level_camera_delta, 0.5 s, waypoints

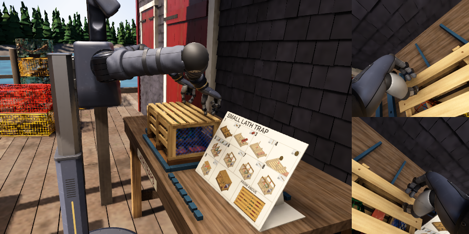R 171 312 1208, 0 100 0, 94 0 34, 21, tips 15 23 124, 23 62 125, 7 57 125, -10 40 66, -21 39 60. L 78 313 1466, 0 100 0, -94 0 -34, 19, tips 15 -23 125, 24 -57 126, 6 -57 126, -10 -41 66, -21 -39 60. Base. Camera 545, 0 27 96, 100 -2 0

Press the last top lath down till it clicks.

R500512500500500500494t500501500i500493501m500493500r500500500l500500500 L500513499500500500481t501486498i499510498m500509498r500500498l500500498 B500500500
